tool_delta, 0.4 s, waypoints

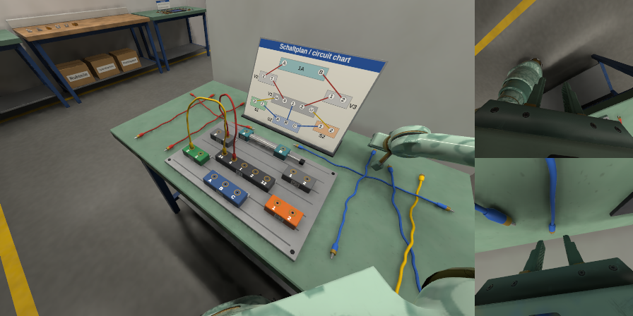R 547 452 474, 38 68 63, -85 -1 53, 37. L -454 319 74, 1 100 1, -10 0 100, 34. Base. Head -15 47. Camera 497, 0 74 68, 100 0 0

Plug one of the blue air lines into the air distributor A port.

R524500523496499497500 L500500500 B500500500
